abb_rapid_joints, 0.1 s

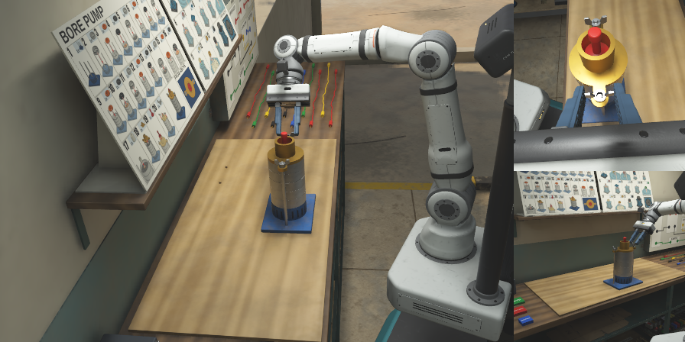R joints -4 6 93 42 96 71, 449 176 226, -27 65 -71, 93 38 0, 35. Torso joints 280. Base. Camera -178 1280 871, 48 -71 -51, -86 -51 -9
MoveAbsJ [-3.8,5.8,93.1,42.4,96.4,70.5], vmax, fine, tool0;
g_MoveTo 34.8;
Set_torso [279.7];
Set_base [0.0,0.0,0.0];

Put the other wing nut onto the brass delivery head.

MoveAbsJ [-4.0,6.0,93.0,41.9,96.4,70.4], vmax, fine, tool0;
g_MoveTo 0.0;
Set_base [-0.1,0.0,0.0];
